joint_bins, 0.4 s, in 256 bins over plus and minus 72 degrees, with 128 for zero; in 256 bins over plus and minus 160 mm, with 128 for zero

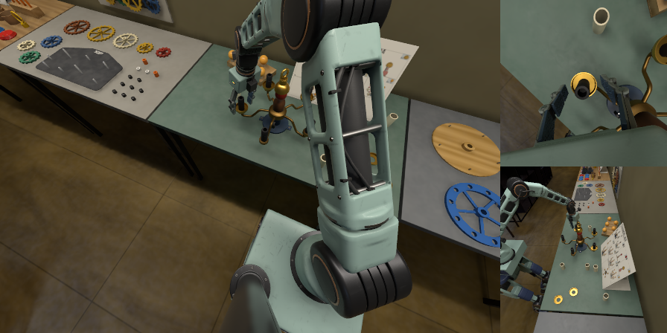R joints -40 46 3 82 3 43 -24, 480 430 105, 7 16 -99, 90 -44 0, 78. Torso joints 368. Base. Camera -24 161 683, 40 18 -90, 42 -91 0

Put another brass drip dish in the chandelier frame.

126 122 125 125 128 138 136 143 128 128 128 128
